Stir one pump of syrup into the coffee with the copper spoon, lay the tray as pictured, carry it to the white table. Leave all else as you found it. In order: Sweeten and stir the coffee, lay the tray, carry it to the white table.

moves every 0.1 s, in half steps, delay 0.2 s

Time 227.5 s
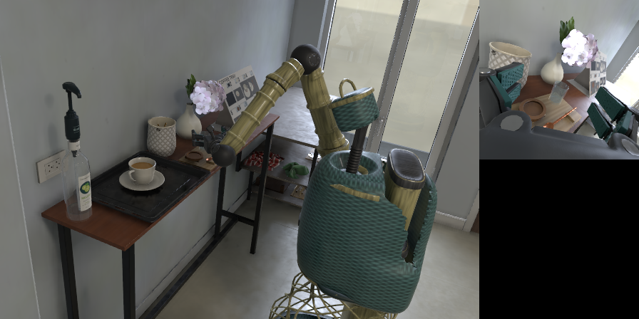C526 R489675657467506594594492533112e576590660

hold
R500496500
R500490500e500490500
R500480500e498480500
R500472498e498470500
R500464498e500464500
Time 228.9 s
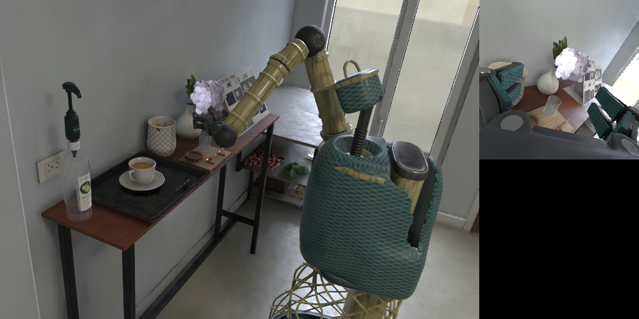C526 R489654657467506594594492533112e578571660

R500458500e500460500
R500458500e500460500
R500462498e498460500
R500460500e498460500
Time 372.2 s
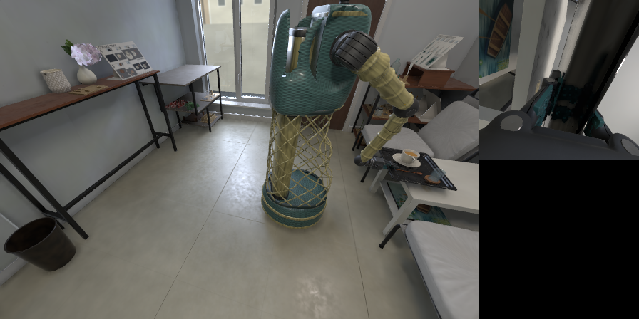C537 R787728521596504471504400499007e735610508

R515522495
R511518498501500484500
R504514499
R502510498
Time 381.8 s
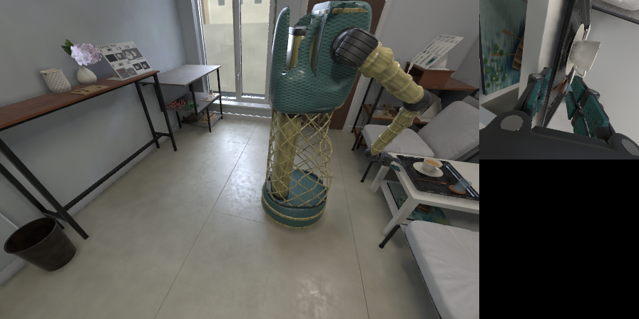C537 R798727527590534472530406483047e744593502

R486462501533518496532
R486462501533516496500
R486462501533514496500
R486462501533516498500
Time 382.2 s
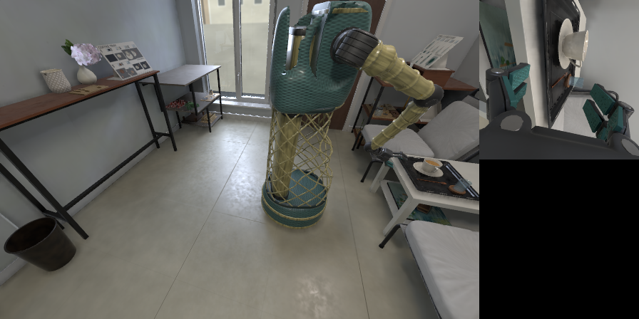C537 R794719528587539470524413457111e749586494

R485462503533516498500
R484462501533516496500
R484462501533516496500
R487462504533516496500e507476461
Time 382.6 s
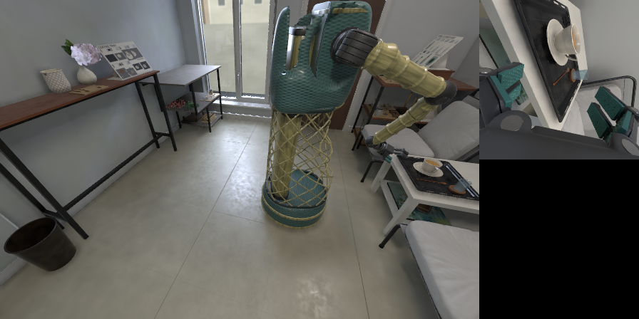C537 R790710528584545470516426434112e751580484

R485464503533516498500
R486466501531514498500
R488468500527512497500
R492474500521510498500
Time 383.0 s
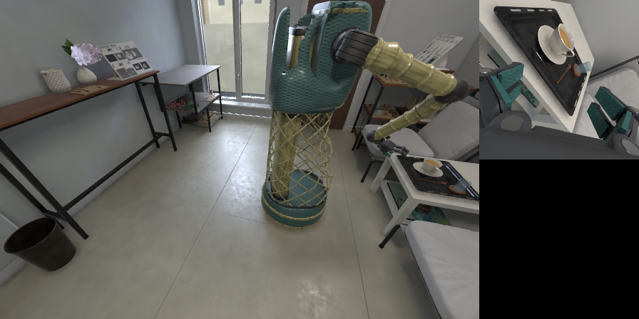C537 R787702529582551473506445417112e752575474

R493484503514506499500
R496492501
hold
R500500500500500500500
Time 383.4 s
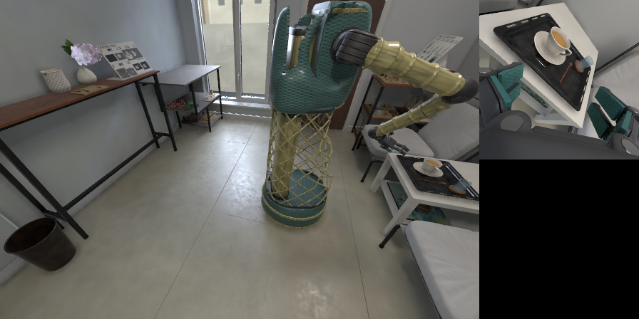C537 R785698529581553475500458409112e752574469

hold
hold
hold
R500502498
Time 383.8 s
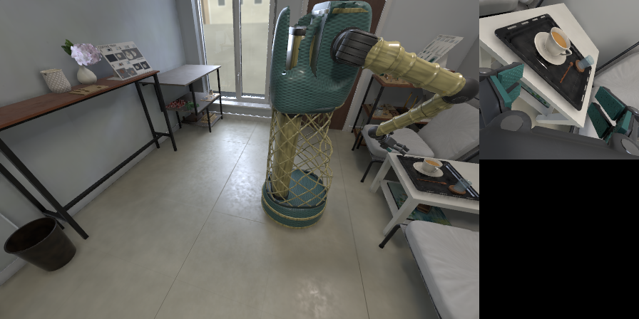C537 R785698529581553475500458409112e752574469

hold
hold
hold
hold
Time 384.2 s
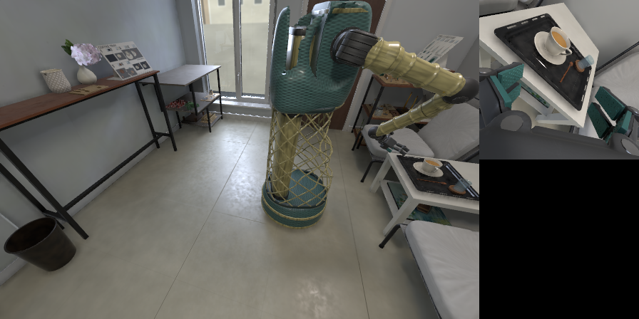C537 R785698529581553475500458409112e752574469

hold
hold
hold
hold
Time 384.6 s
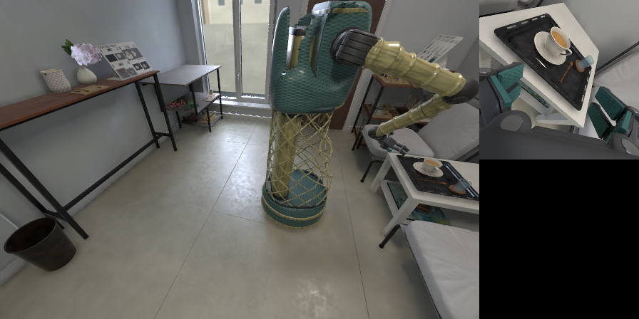C537 R785698529581553475500458409112e752574469

hold
hold
hold
hold
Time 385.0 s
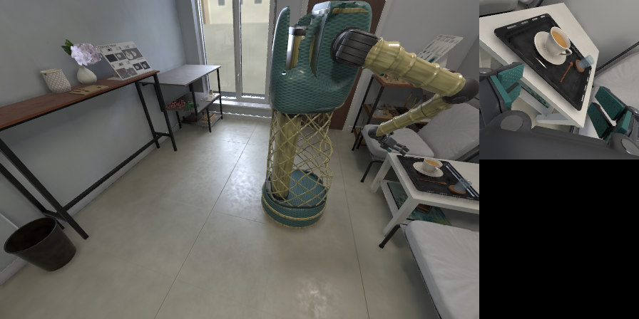C537 R785698529581553475500458409112e752574469

hold
hold
hold
hold
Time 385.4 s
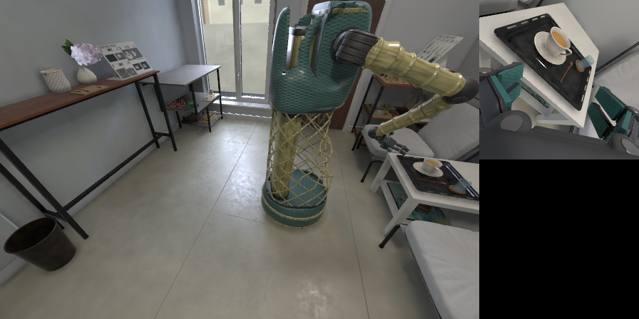C537 R785698529581553475500458409112e752574469

done
